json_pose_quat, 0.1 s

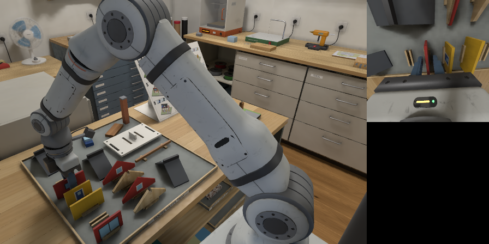R 569 233 39, 0 0 -100, -100 -8 0, 26. Base. Camera -56 345 585, 63 -57 -52, -67 -74 1
{"arm": {"position": [0.569, 0.233, 0.039], "rotation": [0.001, -0.735, 0.678, 0.000], "gripper": 0.026}, "base": [0.000, 0.000, 0.000]}

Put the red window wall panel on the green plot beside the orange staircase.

{"arm": {"position": [0.569, 0.234, 0.039], "gripper": 0.000}}
